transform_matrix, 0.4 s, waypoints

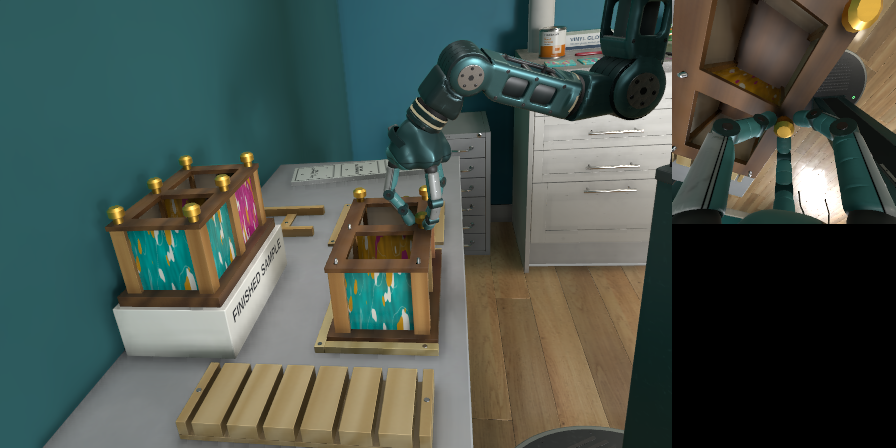R 177 329 155, 0 0 -100, -56 -83 0, 24, tips 0 -19 153, 19 11 152, -17 10 153. Base. Camera -560 735 525, 86 -30 -40, -37 -92 -11
matrix: 0.829 -0.560 0.001 0.177 -0.560 -0.829 -0.004 0.329 0.003 0.002 -1.000 0.155; gripper: 0.024; thumb: 0.000 -0.019 0.153; index: 0.019 0.011 0.152; middle: -0.017 0.010 0.153
base: 0.000 0.000 0.000

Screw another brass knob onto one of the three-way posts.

matrix: 0.127 -0.992 -0.005 0.177 -0.992 -0.127 -0.002 0.328 0.001 0.005 -1.000 0.155; gripper: 0.004; thumb: 0.000 0.000 0.143; index: -0.002 -0.001 0.140; middle: 0.005 -0.003 0.139
